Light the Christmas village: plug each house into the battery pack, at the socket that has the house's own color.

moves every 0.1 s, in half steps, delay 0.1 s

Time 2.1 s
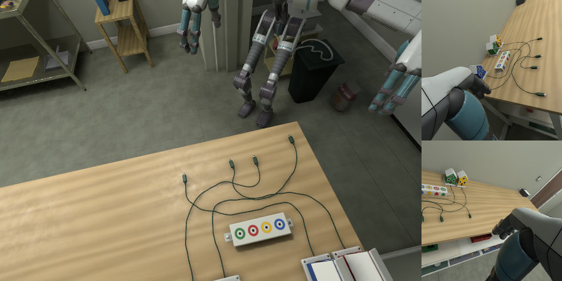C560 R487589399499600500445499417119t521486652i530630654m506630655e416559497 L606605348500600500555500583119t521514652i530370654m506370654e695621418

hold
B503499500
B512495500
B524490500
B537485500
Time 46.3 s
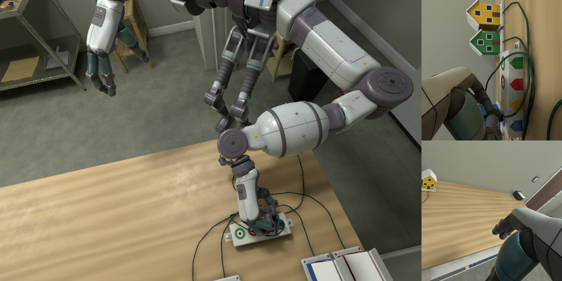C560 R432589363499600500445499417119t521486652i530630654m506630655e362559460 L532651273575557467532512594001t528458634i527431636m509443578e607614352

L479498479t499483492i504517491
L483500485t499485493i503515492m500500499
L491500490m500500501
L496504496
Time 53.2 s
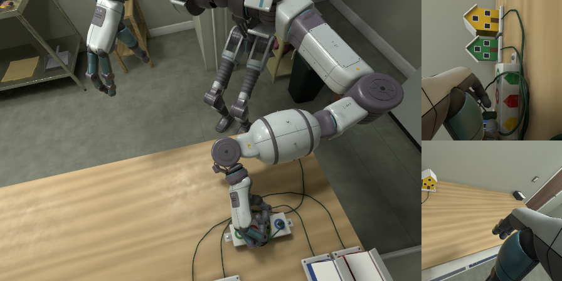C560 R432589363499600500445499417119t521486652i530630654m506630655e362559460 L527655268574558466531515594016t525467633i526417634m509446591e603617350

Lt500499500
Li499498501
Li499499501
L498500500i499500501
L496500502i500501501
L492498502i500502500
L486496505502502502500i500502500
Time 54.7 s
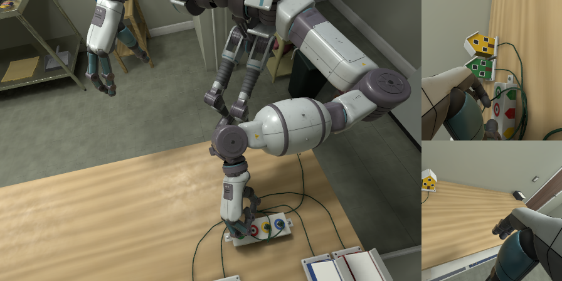C560 R433589363499600500445499417119t521486652i530630654m506630655e362559460 L515651274556578471545501589015t524466633i526417635m509445593e606613350

L483484529527520525500
L488486533527520525500
L492488534529518522500
L494490536529518522500
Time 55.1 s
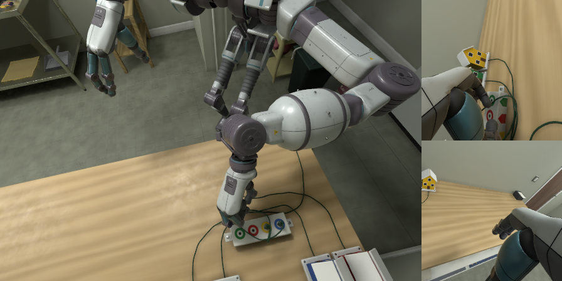C560 R432589363499600500445499417119t521486652i530630654m506630655e362559460 L511648281539590481558492581015t524467633i526418635m509445593e611611353

L494494536529520524500
L496498536529520524500
L500502538529518524500
L502506538529518522500
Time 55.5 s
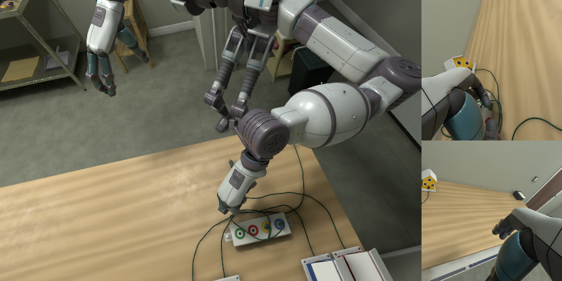C560 R432589363499600500445499417119t521486652i530630654m506630655e362559460 L509647289522597496570487570015t524467633i526418635m509445593e617610357

L502510536529518522500e529492521
L500514536529518522500
L500516536529518524500
L500520536529520524500
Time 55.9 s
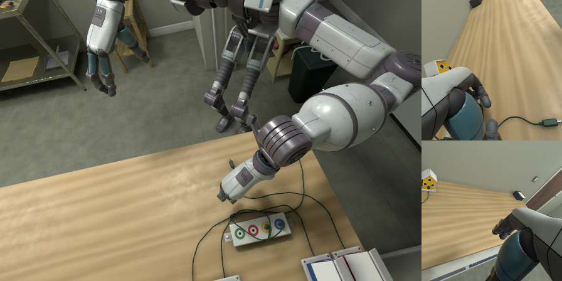C560 R433589363499600500445499417119t521486652i530630654m506630655e362559460 L508649297508599513581486558015t524467633i526418635m509445593e622609361

L502524532529520522500
L500528530529518522500
L497530528529518522500
L497528522529520522500
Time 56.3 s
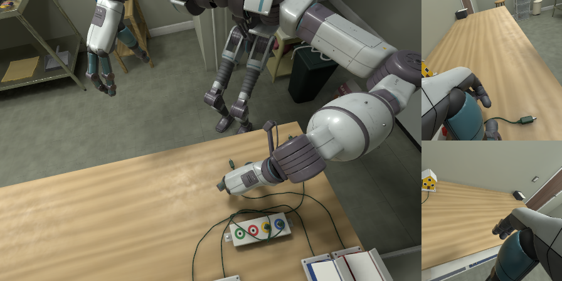C560 R433589363499600500445499417119t521486652i530630654m506630655e362559460 L507653305495595532590490543015t524467633i526418635m509445593e625611363

L497526516529520522500
L497522510527518521500
L498514506521512515500
L498506502515508509500
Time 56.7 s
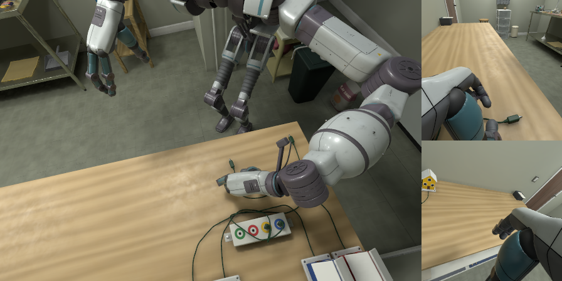C560 R432589363499600500445499417119t521486652i530630654m506630655e362559460 L506657310487585551596497529015t524467633i526418635m509445593e623616362

hold
L500500502502502502500
hold
hold
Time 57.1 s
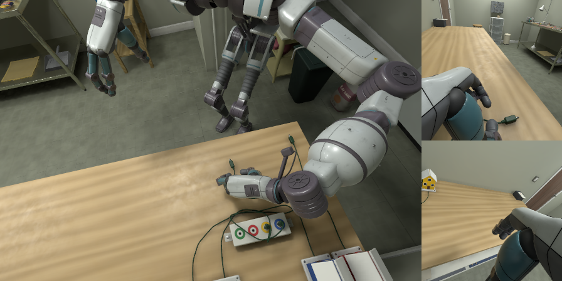C560 R432589363499600500445499417119t521486652i530630654m506630655e362559460 L506658311485581557597500525015t524467633i526418635m509445593e621618361

L500502504
L497502510
L493504524
L490508537
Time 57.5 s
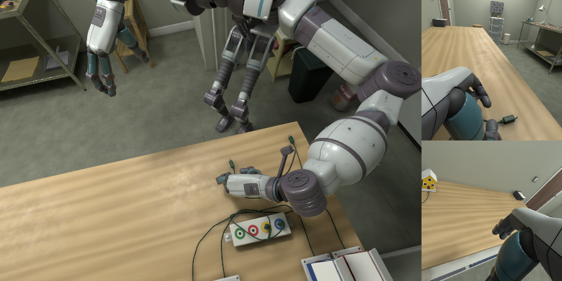C560 R432589363499600500445499417119t521486652i530630654m506630655e362559460 L505658312485581557597500525015t524467633i526418635m509445593e621618361

L490516541
L490524539
L491534528e510496507
L495540518
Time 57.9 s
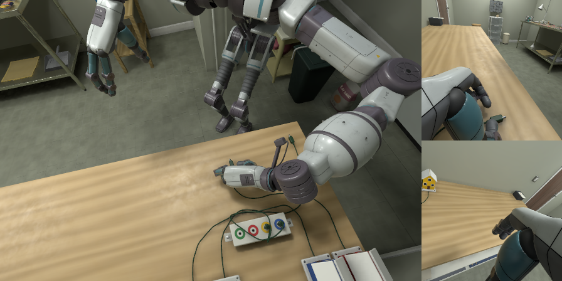C560 R433589363499600500445499417119t521486652i530630654m506630655e362559460 L503662320485581557597500525015t524467633i526418635m509445593e624618364

L498530508
L500520502
hold
Lt499500501
